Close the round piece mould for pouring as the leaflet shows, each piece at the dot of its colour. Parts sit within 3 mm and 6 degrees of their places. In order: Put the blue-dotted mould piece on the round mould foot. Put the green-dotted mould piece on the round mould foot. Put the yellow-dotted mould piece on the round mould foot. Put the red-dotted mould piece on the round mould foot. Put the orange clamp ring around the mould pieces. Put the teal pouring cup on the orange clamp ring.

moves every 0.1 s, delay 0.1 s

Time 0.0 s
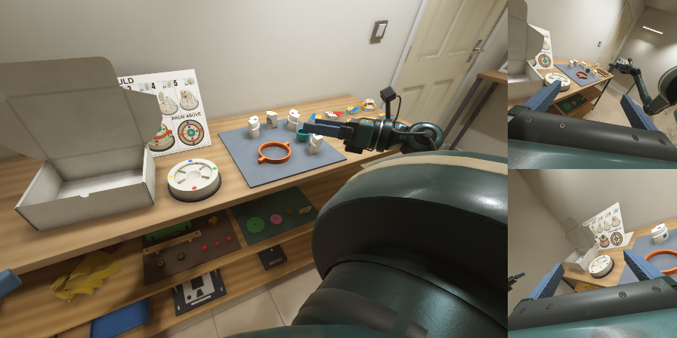C540 R531563370410507543543535583110e587600283 L427560285556508583582481446110e416606188

hold
B502498499
B506494498
B511489496
B517483494
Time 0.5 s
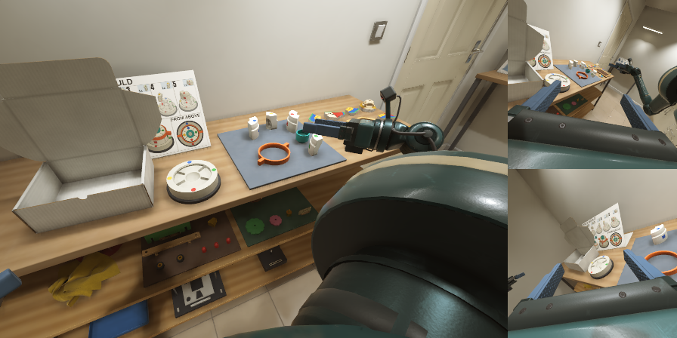C540 R531563370410507543543535583110e587600283 L427560285556508583582481446110e416606187

B522477491
B527472489
B530469488
B533466488
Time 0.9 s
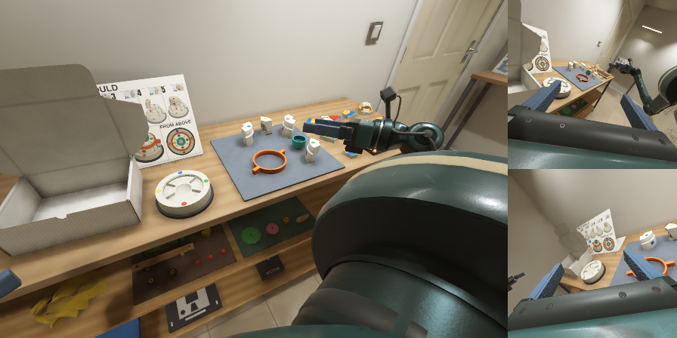C540 R531563370410507543543535583110e586600281 L427560285556508583582481446110e416606185

B535464487
B535463486
B535463486
B533465487
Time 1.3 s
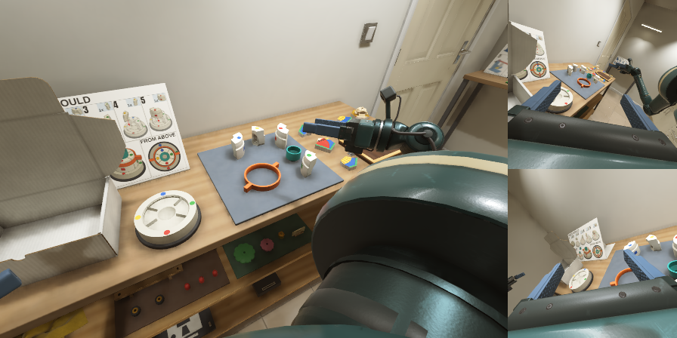C540 R531563370410507543543535583110e586600281 L427560285556508583582481446110e416606184

B532467488
B529470489
B526474490
B521479492
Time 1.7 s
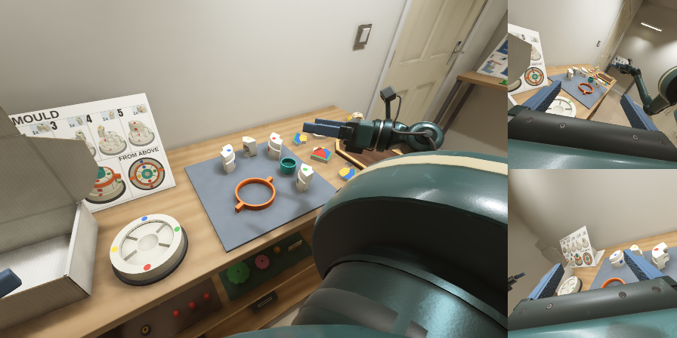C540 R531563370410507543543535583110e586600281 L427560285556508583582481446110e416606185

B515485494
B509490496
B504496498
hold
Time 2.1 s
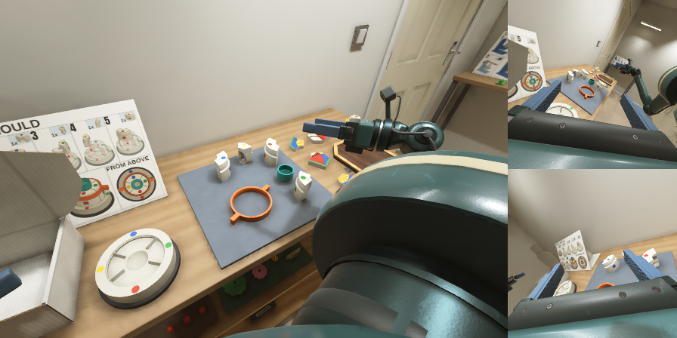C540 R531563370410507543543535583110e586600283 L427560285556508583582481446110e416606187

hold
hold
hold
R496502502500500499497
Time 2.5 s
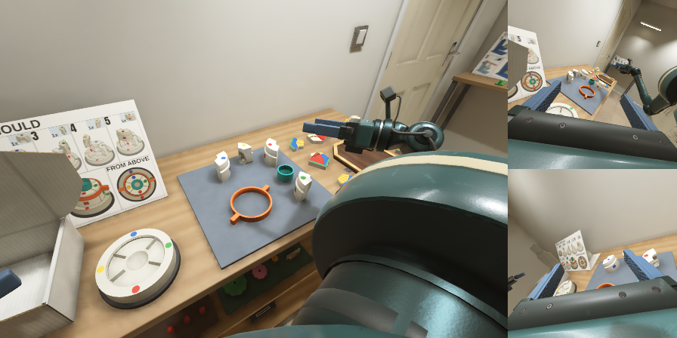C540 R531563370410507543543535583110e587600283 L427560285556508583582481446110e416606188

R489504504500501498484
R474510512499502495500
R458517519497504490473
R445523526495507485500
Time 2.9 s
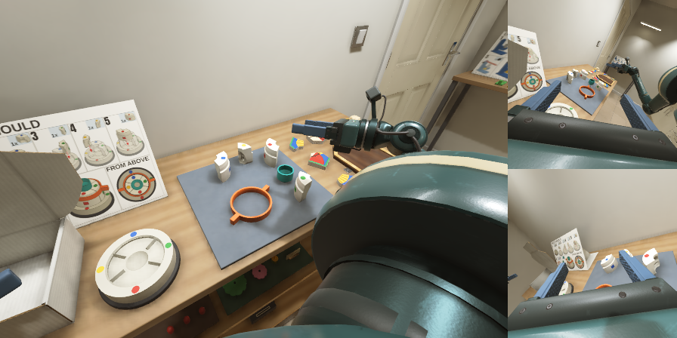C540 R523566374411513545546533582090e587599286 L427560285556508583582481446110e416606188

R439526528494510482473e508475548
R442526526493512480500e499473558
R448523523492514480489e489471564
R459519520491515482500e481472560
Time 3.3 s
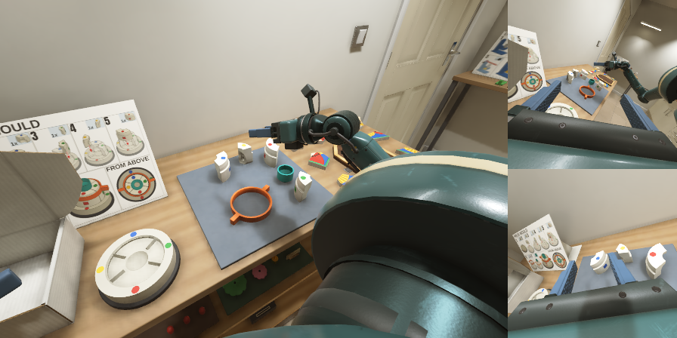C540 R499577384426540554565525571056e589590305 L427560285556508583582481446110e416606188

R470515517492515485500
R476513514492514486500
R479513513492515487500e459493537
R480512513491518487500e444506531
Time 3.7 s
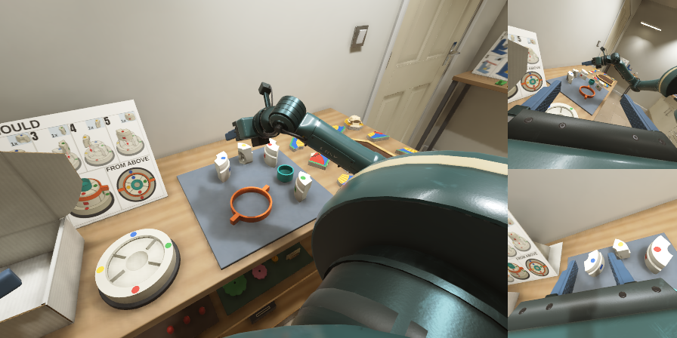C540 R486584391450561561583515553056e579580327 L427560285556508583582481446110e416606188

R479512511490520487500e434510526
R478512510490523486500e432500524
R479513509490528486500e435485524
R482515508492530487500e443476521
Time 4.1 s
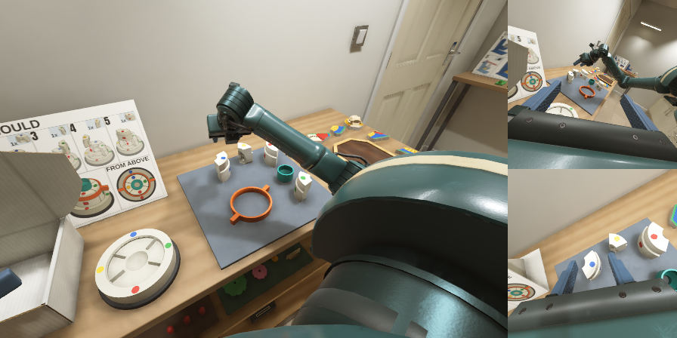C540 R477590396484577562598502522056e553582339 L427560285556508583582481446110e416606188

R488520505495526489500e456480514
R493521503498518493500e471487507
R497516501499510496500e486493503
R499509501e495496501
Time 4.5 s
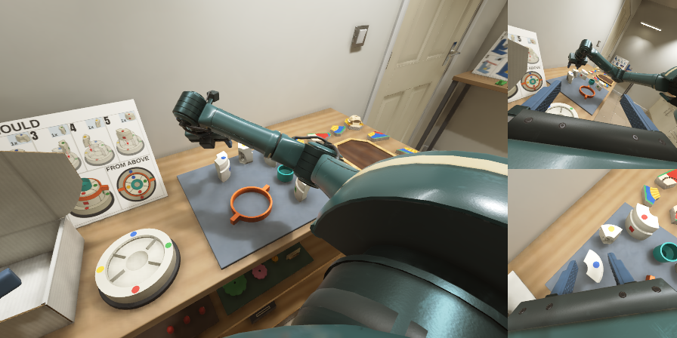C540 R472597398516580557599488488056e533573345 L427560285556508583582481446110e416606188

R500504500500501500500
hold
hold
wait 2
R500504500
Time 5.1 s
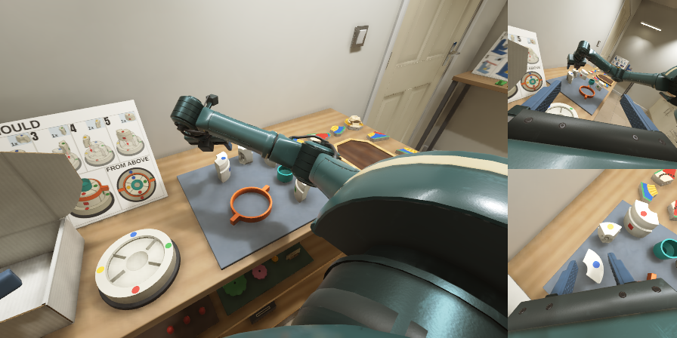C540 R472599398518580557598488486056e532573345 L427561285556508583582481446110e416606188

R501509500500500500497e503499501
R501516501e505497502
R501520501500500500497e504497502
R501521500e504496502
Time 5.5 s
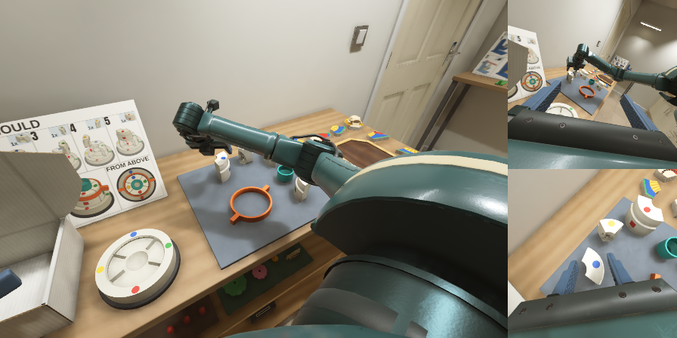C540 R473604399518580557598488486051e533572345 L427560285556508583582481446110e416606188

R500518500e503495502
R500513500e501496502
R500509500500500500495e502498501
R500506500e500497502
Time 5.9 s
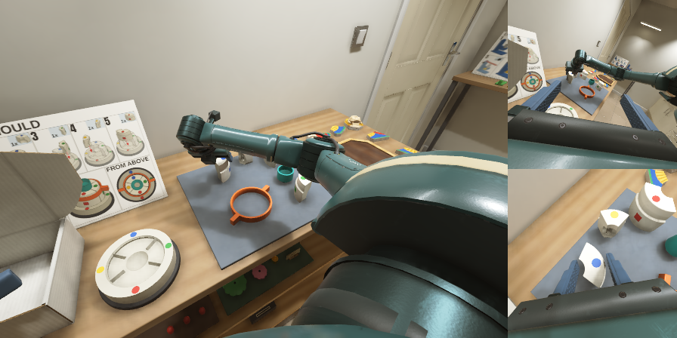C540 R473611399519580557598488485046e534571346 L427560285556508583582481446110e416606188

R500504500e500496502
hold
R500500500
hold
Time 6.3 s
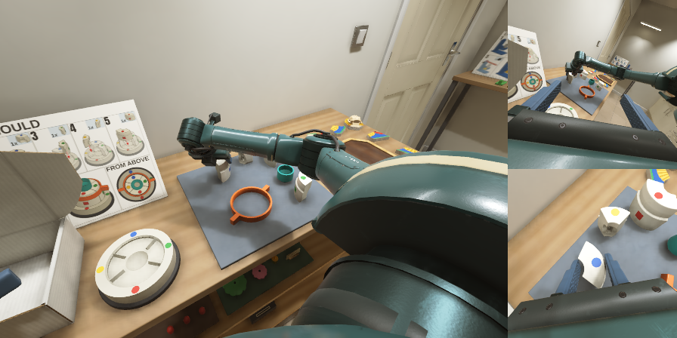C540 R473612399519580557598488485045e535569346 L427560285556508583582481446110e416606188

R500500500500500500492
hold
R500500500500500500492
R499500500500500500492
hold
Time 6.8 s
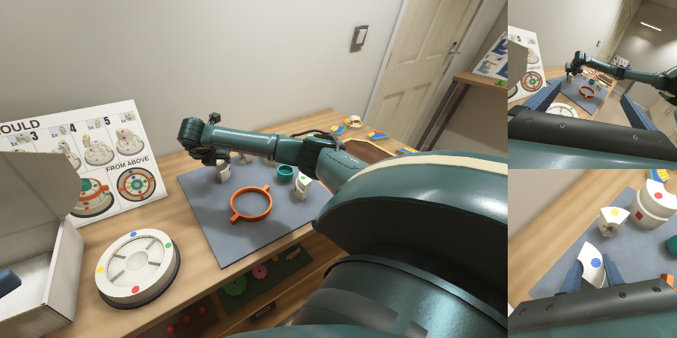C540 R473612399519580557598488485038e535569346 L427560285556508583582481446110e416606188

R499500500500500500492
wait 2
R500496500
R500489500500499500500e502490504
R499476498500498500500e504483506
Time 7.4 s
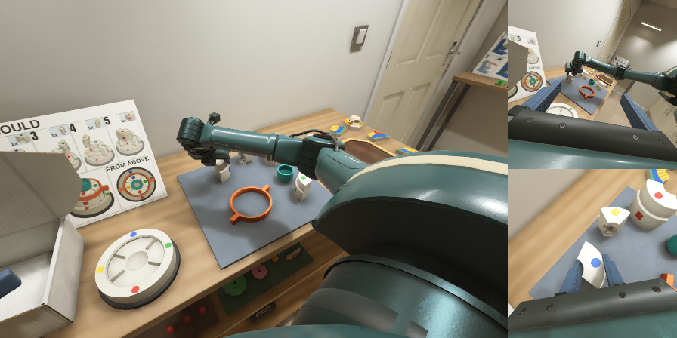C540 R473612398519580557598487485037e534569346 L427560285556508583582481446110e416606188

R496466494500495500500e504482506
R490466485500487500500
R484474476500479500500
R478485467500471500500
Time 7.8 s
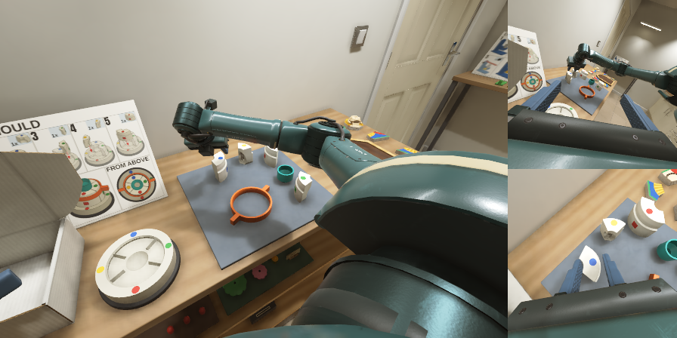C540 R471600395513580559599487495038e537563349 L427560285556508583582481446110e416606188

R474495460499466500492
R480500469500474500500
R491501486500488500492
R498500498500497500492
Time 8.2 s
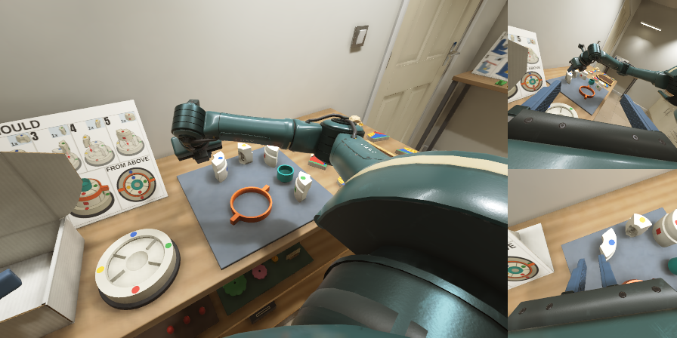C540 R461596381488580559592487536023e542562349 L427560285556508583582481446110e416606188

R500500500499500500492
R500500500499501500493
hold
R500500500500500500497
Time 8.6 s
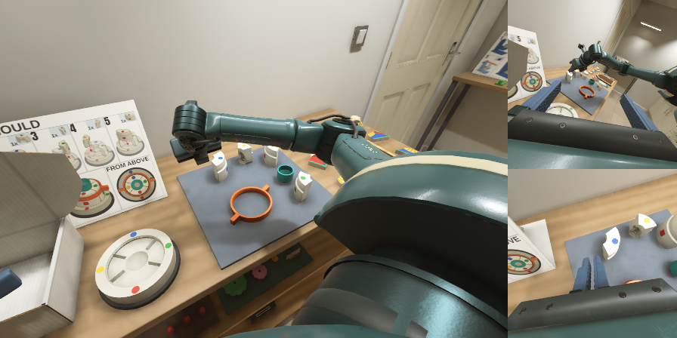C540 R461596380487580558591487538006e543562349 L427560285556508583582481446110e416606188

R500500500
R500500500500500500511
R501500503500502500500
R503500506500505500540
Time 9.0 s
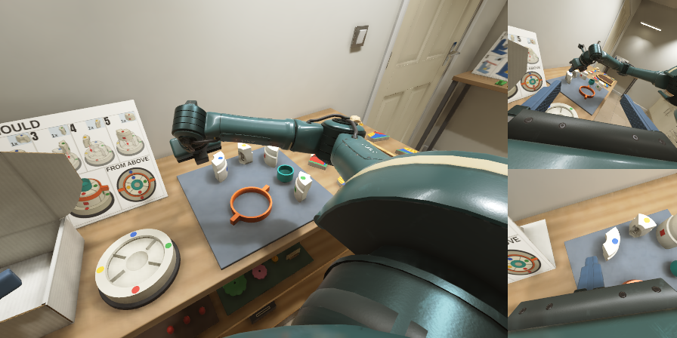C540 R461596380487580558591487538000e543562349 L427560285556508583582481446110e416606188

R508500516500513500536
R513500525500520500538
R517500531500525500500
R517501531500526500500
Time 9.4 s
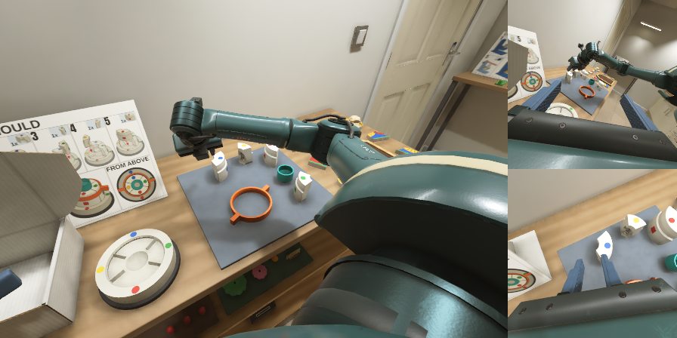C540 R464596387497580559597487521037e540562349 L427560285556508583582481446110e416606188

R514506525500521500500
R510511517501515500500e491499500
R505512508501507500500e497497501
R502509503e500497501
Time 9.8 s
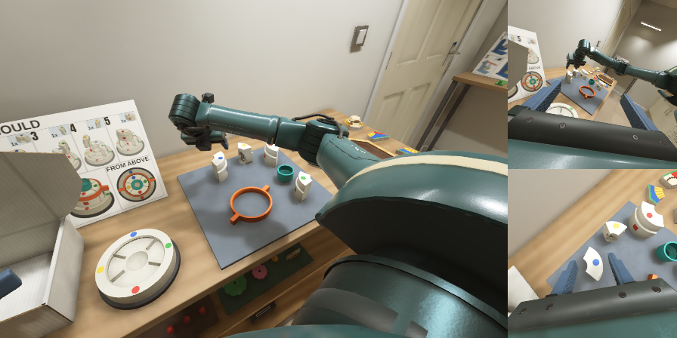C540 R470599398516580557599488491057e534562349 L427560285556508583582481446110e416606188

R501505501500501500500e501499500
hold
hold
hold
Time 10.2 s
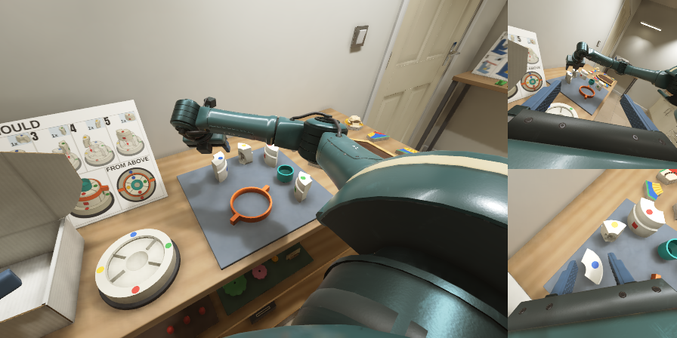C540 R471601398517580557598488488057e534561349 L427560285556508583582481446110e416606188

hold
R499504500
R499508500500500500497
R500514500
R500518501500500500495
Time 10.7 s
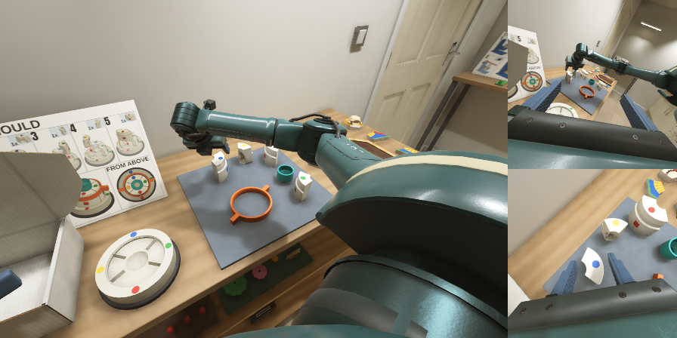C540 R470603398517580557598488488054e534562349 L427560285556508583582481446110e416606188

R500518500
R500515500499500500497
R500511500
R500508500500500500497
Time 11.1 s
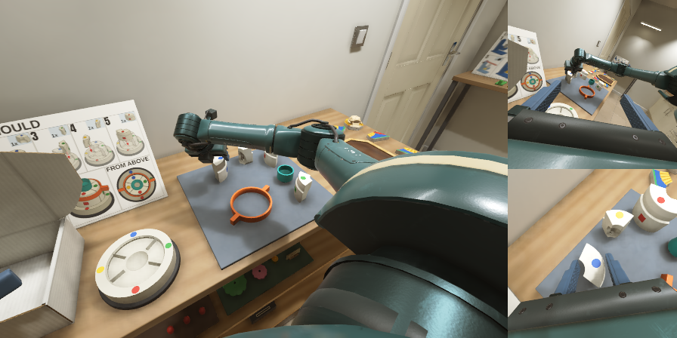C540 R470611399517581557598487488048e534564348 L427560285556508583582481446110e416606188

R499505500
R499503500
hold
hold
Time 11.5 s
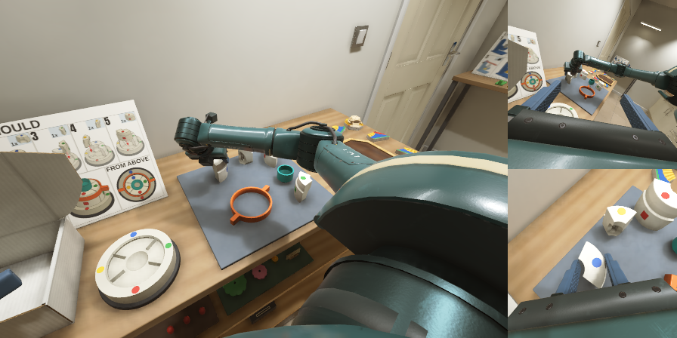C540 R470613399517580557598488488045e533565348 L427560285556508583582481446110e416606188

R500500500500500500492
hold
R500500500500500500492
hold
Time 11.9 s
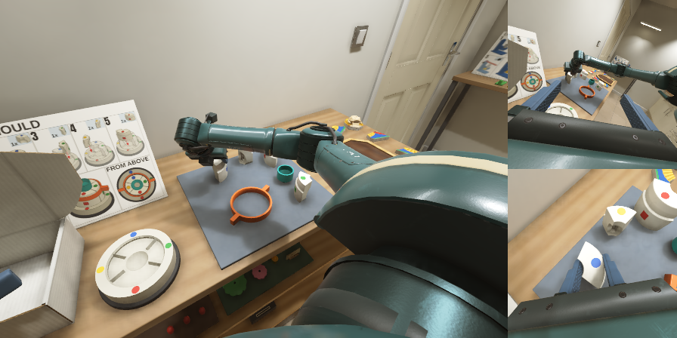C540 R470612399517580557598487488038e533565348 L427560285556508583582481446110e416606188

R500500500500500500492
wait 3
R500496500
R500490499500499500500
R499476498500498500500
R496465494500495500500
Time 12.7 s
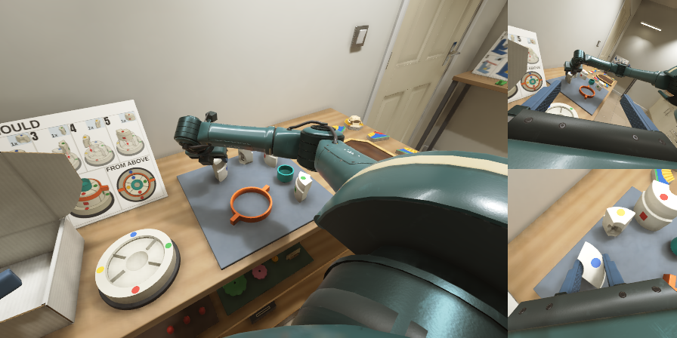C540 R470611398517580557599487488037e534565348 L427561285556508583582481446110e416606188

R490465485500487500500
R485472476501479500500
R479484466501472500500
R475493459500466500500
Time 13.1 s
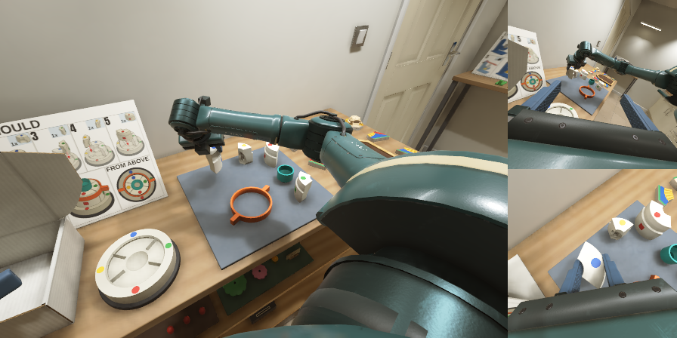C540 R467598392506580559599488506037e537560349 L427560285556508583582481446110e416606188

R473499455500463500500
R472500454500463500500
R472500453500462500500
R473500452500462500500
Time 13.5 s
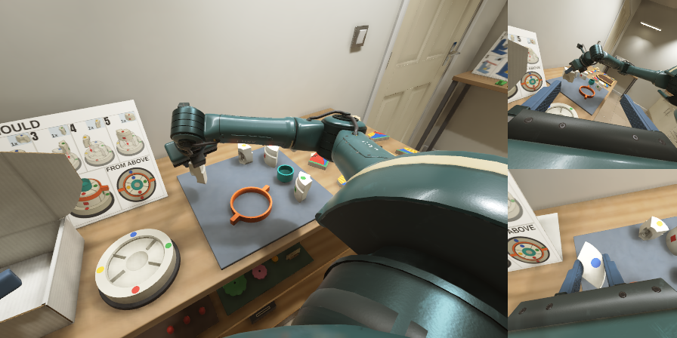C540 R456596374476580555583487555037e543560349 L427560285556508583582481446110e416606188

R474500452500462500500e504498500
R474500452500463500500e500497501
R474499450500462500500e496498501
R475499450499463501500e492499501
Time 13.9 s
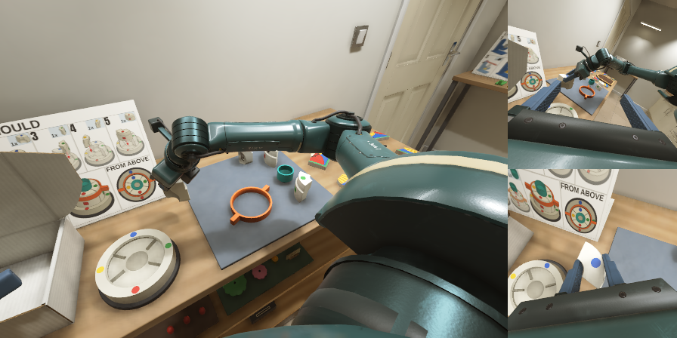C540 R444596353451580533540487591037e545559349 L427560285556508583582481446110e416606188

R476499450499463501500
R478500453500464500500
R482500459500469500500
R486501467500475500500
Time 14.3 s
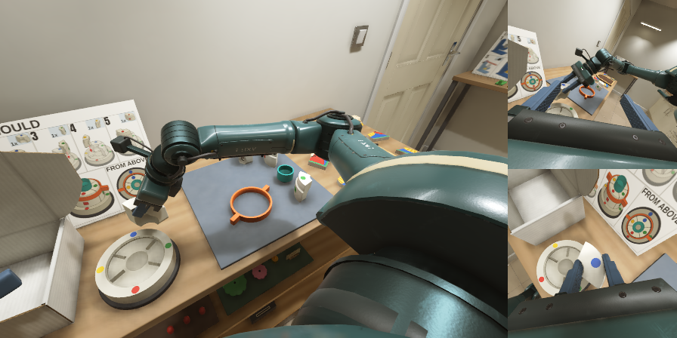C540 R435596332441580502487488598037e540559350 L427560285556508583582481446110e416606188

R491502478500484501500
R495502489500491501500
R498501496
hold
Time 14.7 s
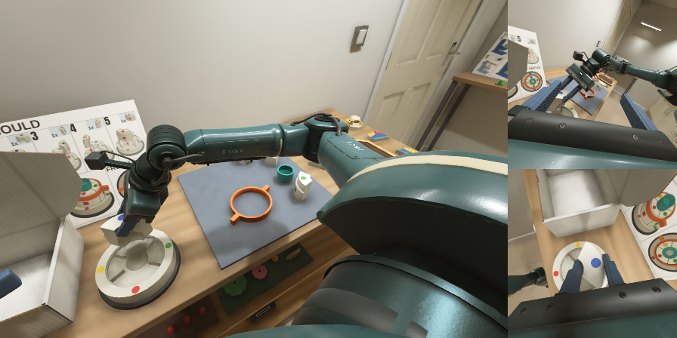C540 R431597322442580487462488592037e535561349 L427560285556508583582481446110e416606188

hold
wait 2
R499504500
R498509500500501499500
R497513501
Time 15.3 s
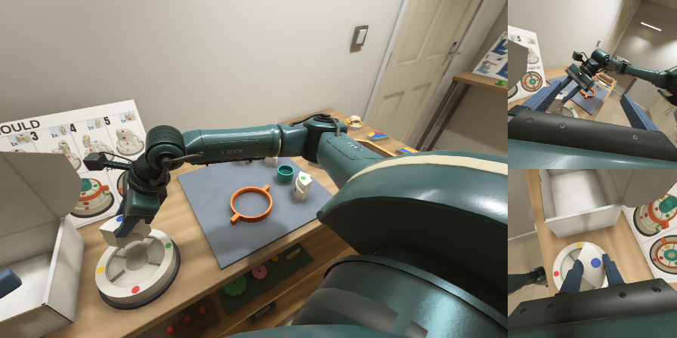C540 R430598321442580486461488591037e534561349 L427560285556508583582481446110e416606188

R497514502500501500500
R498512501
R499509500
R500506500
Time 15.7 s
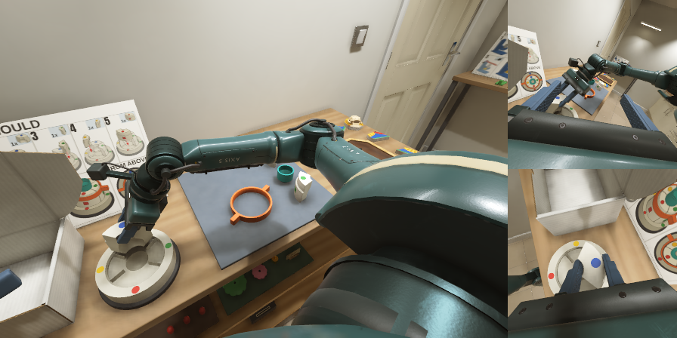C540 R429604322442580487462488592037e533564348 L427560285556508583582481446110e416606188

R500505500
R501503500
R500502500
hold
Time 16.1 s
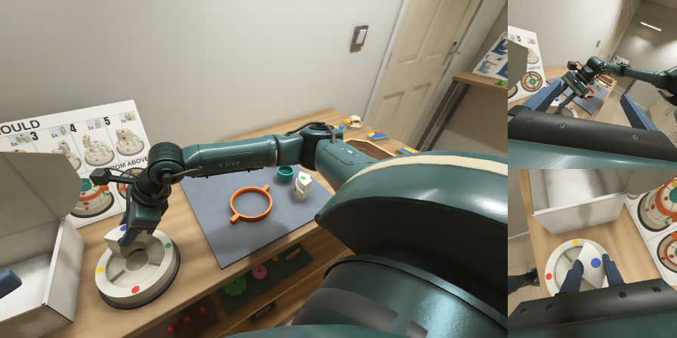C540 R429606322442580487462488592037e533565348 L427560285556508583582481446110e416606188

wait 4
R500501500500500500514
hold
hold
hold
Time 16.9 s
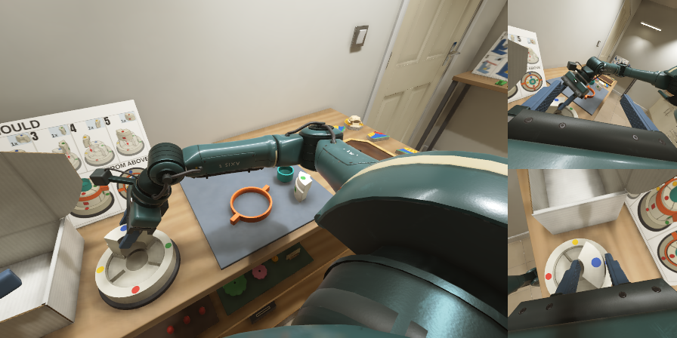C540 R429606322442581487462488592051e533565348 L427560285556508583582481446110e416606188

R500497500
R500492500
R502485501
R505477502501499499500
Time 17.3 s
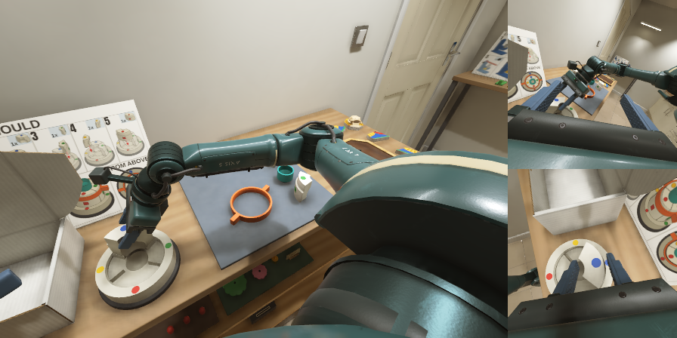C540 R429605322442580487462488592051e533564348 L427560285556508583582481446110e416606188

R514478506501496498500
R527487512502491496500
R541496518503487494500
R553499523504483492500
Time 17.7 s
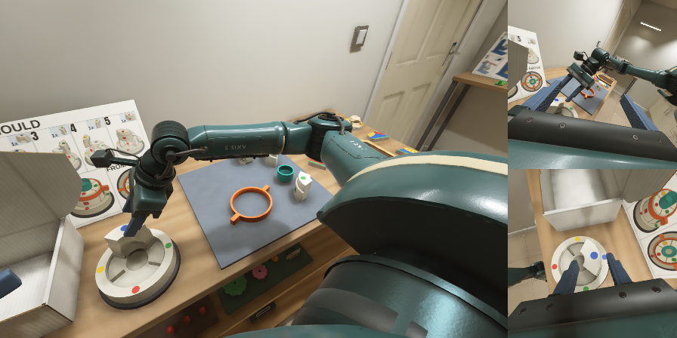C540 R435597325446583485456488589051e538559350 L427560285556508583582481446110e416606188

R559501526505481492503
R561502527506481492500
R562502527507481492500
R562502527507480492500
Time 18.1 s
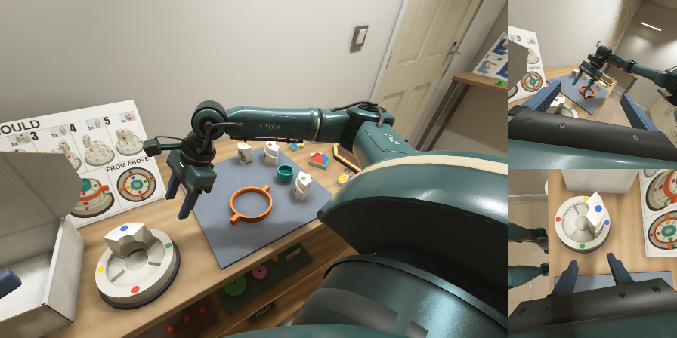C540 R459597336460589479434488574054e556554349 L427560285556508583582481446110e416606188

R563502529508480492500
R562502530509481493500
R562501530509481494500
R561501529509480495500
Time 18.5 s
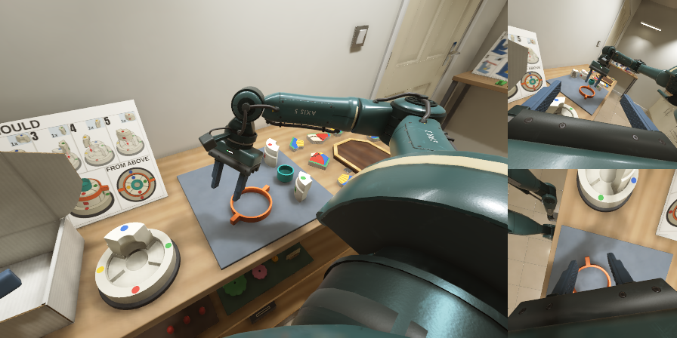C540 R485597348475595480414488550054e573548343 L427560285556508583582481446110e416606188

R561501529509480495500
R560501530510481496500
R558501530510481497500
R557501529510482497500
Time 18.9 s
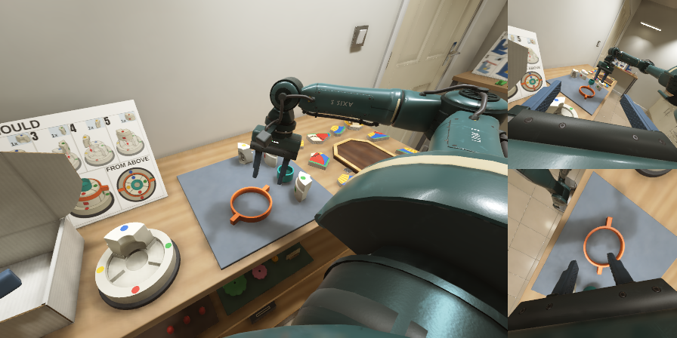C540 R511598361485598488403488522054e587542334 L427560285556508583582481446110e416606188

R550503525509484498500
R539507519507487499500e514494485
R526510513504491499500
R513509508503495500500
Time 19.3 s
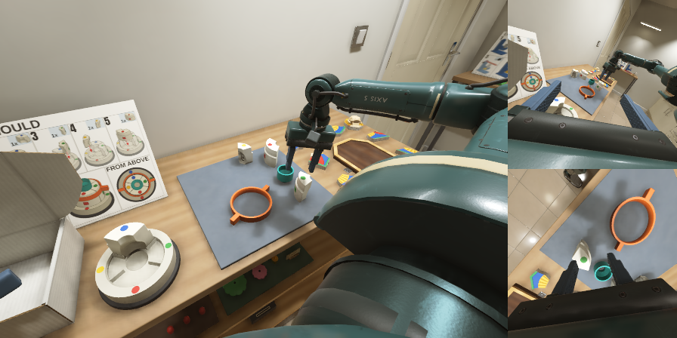C540 R532599371489599497401489497054e596536325 L427560285556508583582481446110e416606188

R506507503
hold
hold
hold
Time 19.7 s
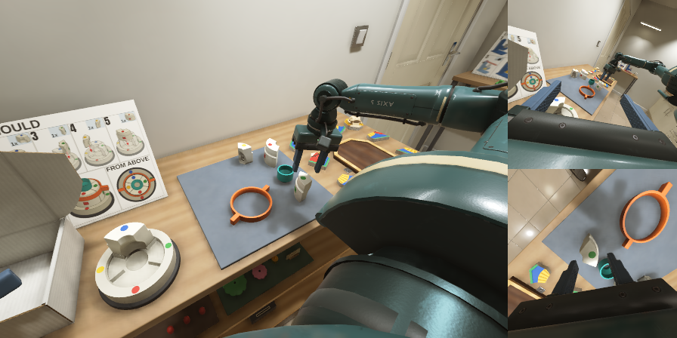C540 R536602373489599499401489493054e597536324 L427560285556508583582481446110e416606188

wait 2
R500504500
R501508500499501499500
R501514500
R501518500500501500496
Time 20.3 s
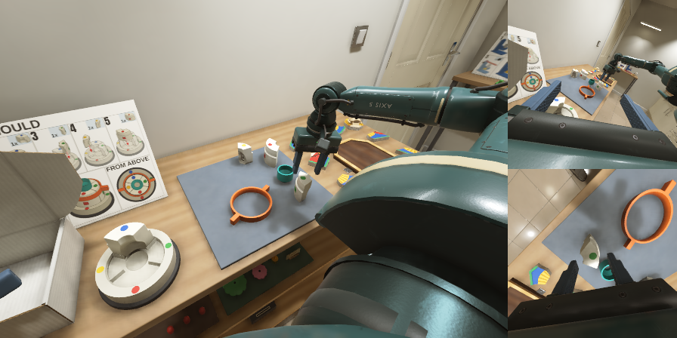C540 R536604373490600499401490493054e597536324 L427560285556508583582481446110e416606188

R501518500
R500515500500500500497
R500511500
R500508500
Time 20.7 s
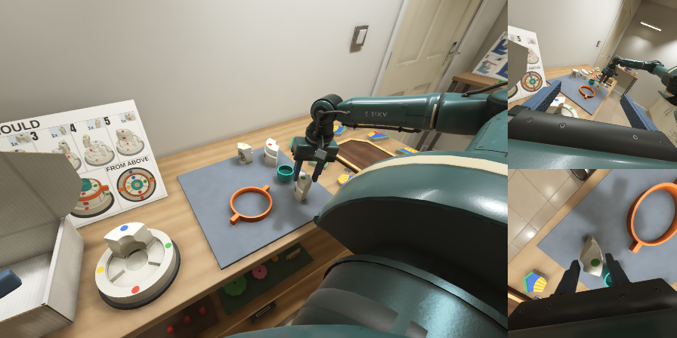C540 R536611373490600499401490494048e596537325 L427560285556508583582481446110e416606188

R500505500
R500503500
hold
R500501500500500500497
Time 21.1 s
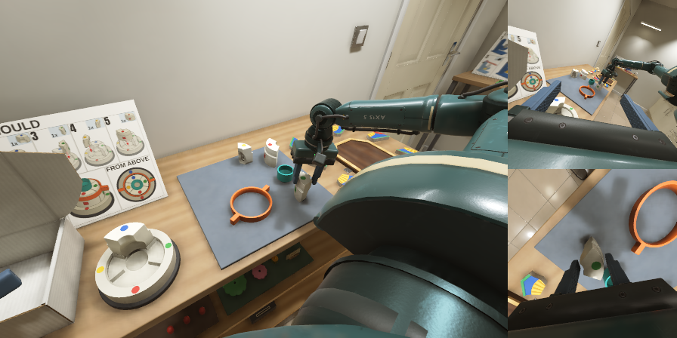C540 R537613373490600499401490494048e595537326 L427560285556508583582481446110e416606188

R500500500500500500492
R500500500500500500492
R500500500500500500492
R500500500500500500492
